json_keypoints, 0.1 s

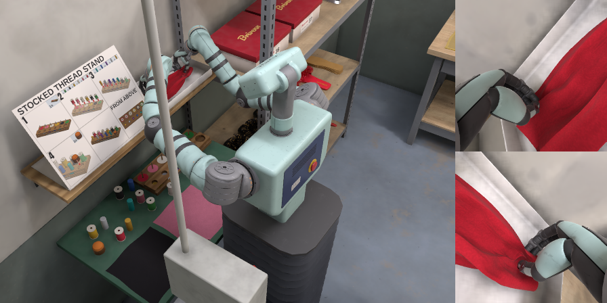R 624 -233 436, -1 0 -100, 100 2 -1, 17, tips 13 27 103, 17 54 104, 4 59 104. L 617 -41 435, -2 0 -100, -100 0 2, 0, tips 15 -40 99, 17 -50 103, 3 -53 103. Base. Camera -525 885 1544, 45 -55 -71, -79 -62 -2
{"right": {"points": [625.3, -233.7, 555.5, 605.1, -233.8, 435.8, 642.3, -232.9, 435.3], "thumb": [13.3, 26.7, 102.5], "index": [17.4, 54.3, 103.7], "middle": [3.7, 58.9, 104.0]}, "left": {"points": [618.9, -40.8, 554.6, 606.8, -41.1, 434.8, 626.8, -41.1, 434.5], "thumb": [14.5, -39.8, 98.7], "index": [16.9, -50.2, 102.7], "middle": [3.4, -53.1, 102.9]}, "base": [0.0, 0.0, 0.000]}

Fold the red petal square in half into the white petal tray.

{"right": {"points": [626.2, -233.8, 552.7, 593.6, -234.2, 433.3, 654.3, -232.7, 432.2], "thumb": [12.3, 13.3, 105.0], "index": [17.4, 68.3, 105.7], "middle": [3.7, 66.9, 106.0]}, "left": {"points": [619.3, -41.1, 553.2, 603.7, -41.3, 433.5, 630.0, -41.3, 433.0], "thumb": [13.5, -32.8, 101.7], "index": [17.6, -50.9, 104.2], "middle": [3.4, -53.5, 104.1]}, "base": [-0.1, 0.0, 0.000]}
